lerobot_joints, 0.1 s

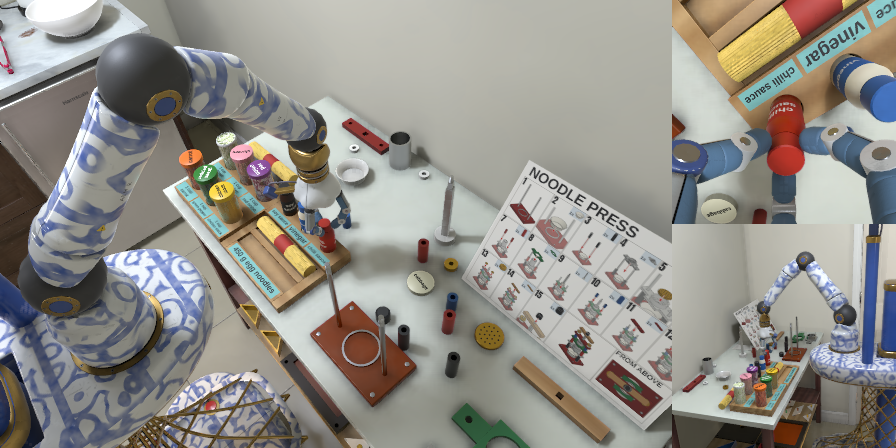R joints 24 36 27 112 -26 38 -6, 490 -21 114, 0 -1 -100, 90 43 0, 24, tips 0 -19 146, 18 11 146, -18 10 146. Torso joints 564. Base. Camera 167 -579 878, 34 54 -77, 77 -63 -10
{"j1.pos": 23.9, "j2.pos": 35.6, "j3.pos": 26.5, "j4.pos": 111.8, "j5.pos": -25.7, "j6.pos": 38.4, "j7.pos": -6.3, "grip.pos": 17, "thumb_x.pos": 0.0, "thumb_y.pos": -18.7, "thumb_z.pos": 145.9, "index_x.pos": 18.0, "index_y.pos": 10.5, "index_z.pos": 145.8, "middle_x.pos": -17.8, "middle_y.pos": 10.2, "middle_z.pos": 146.0, "t1.pos": 564.3, "forward.pos": 0.0, "left.pos": 0.0, "turn_left.pos": 0.0}

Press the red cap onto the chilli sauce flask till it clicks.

{"j1.pos": 25.2, "j2.pos": 33.5, "j3.pos": 27.8, "j4.pos": 111.3, "j5.pos": -24.1, "j6.pos": 40.9, "j7.pos": -8.0, "grip.pos": 26, "thumb_x.pos": 0.0, "thumb_y.pos": -26.7, "thumb_z.pos": 145.9, "index_x.pos": 25.0, "index_y.pos": 14.5, "index_z.pos": 145.8, "middle_x.pos": -23.8, "middle_y.pos": 14.2, "middle_z.pos": 146.0, "t1.pos": 564.6, "forward.pos": -0.1, "left.pos": 0.1, "turn_left.pos": 0.0}
